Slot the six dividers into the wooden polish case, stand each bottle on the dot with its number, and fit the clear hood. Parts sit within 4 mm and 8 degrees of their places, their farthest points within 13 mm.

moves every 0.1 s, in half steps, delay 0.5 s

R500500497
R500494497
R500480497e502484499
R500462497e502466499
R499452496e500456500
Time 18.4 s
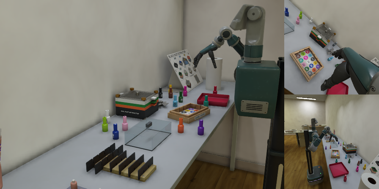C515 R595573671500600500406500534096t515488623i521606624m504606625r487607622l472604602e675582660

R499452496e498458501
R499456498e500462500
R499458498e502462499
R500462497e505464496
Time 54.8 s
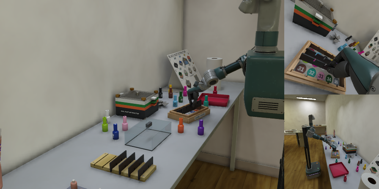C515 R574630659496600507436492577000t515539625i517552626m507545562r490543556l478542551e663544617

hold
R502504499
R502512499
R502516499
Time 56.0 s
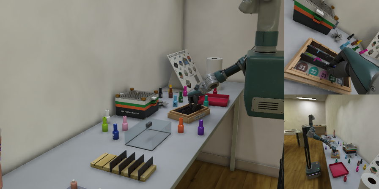C515 R574636659493600505436492577000t515539625i517552626m507545562r490543556l478542551e661546618

hold
Rt501508497i501494498
R500496497t501500500i500501500
R500490497t500499500
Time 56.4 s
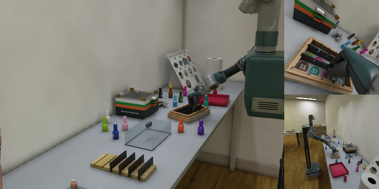C515 R574637659493600505436492577000t516539625i517552626m507545562r490543556l478542551e661546618

R502480496t500499500i499502501
R501460494t500499500i499503501
R496440488t500498499i499504500e523494487
R485434474t500493499i498512500m500499504r500500503l500499503
R472440456t499489499i498516500m500499506r500499504
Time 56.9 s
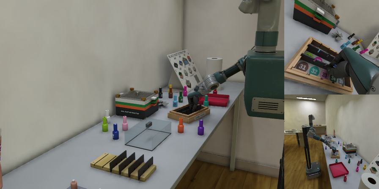C515 R574637659493600505436492577000t516537625i517552626m507545562r490543556l478542551e661546618

R457460434500498500500t499492500r500498507l501498506
R444480417500496500500i500505499
R438492406m500498504r500500503l500500503
R436496403499496498500m500499504r500500502l500500502
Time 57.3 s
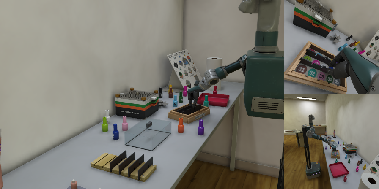C515 R573627658493600505436492577000t516535625i516554626m507545562r490543556l478542551e664544617

R436498403500494500500t500501500m499500505r500500502l500500502
R436498403m499500502
R437498405500496500500m500500502r500500502
R436496403500494500500
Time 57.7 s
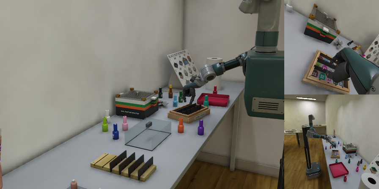C515 R564620644493600505435491576015t515526624i515568626m507544568r490541563l479539557e663545617

R437496402500494500500
R439496403500494500500e404528513
R439498403502494499500e392522507
R437496405502494499500e389524499
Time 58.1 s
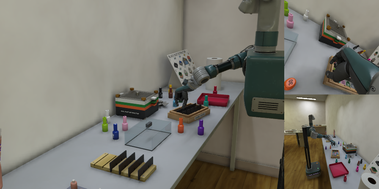C515 R550619623493600505433491574014t515527624i515567626m506543573r490541565l478539559e651550623

R439496403500494500500
R439498403500494500500
R439498403500494500500
R439496403500494500500e389518464
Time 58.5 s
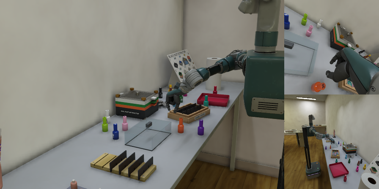C515 R537619603493600505430491571013t515527624i515567626m507543574r490541566l478540559e631557627

R439496403500494500500e393516456
R437496405500494500500e397514448
R439498403500494500500e402514441
R439496403e409512436
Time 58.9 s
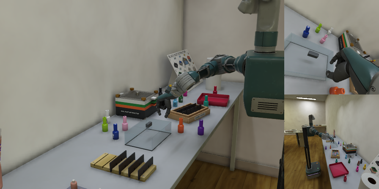C515 R522618581493600505427491567013t515527624i515567626m507543574r490541566l478540559e600564623

R439496403501496502500e415510432
R440496405501494502500e421506427
R440496405500494500500
R440496405500496500500
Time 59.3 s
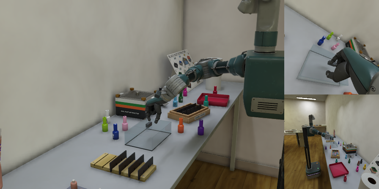C515 R508618561493600505424491564013t515527624i515567626m507543574r490541566l478540559e577567612

R439496403500496500500
R439498403501496502500e445498411
R440502408500496503500e452494411
R444510414500496503500e462500414
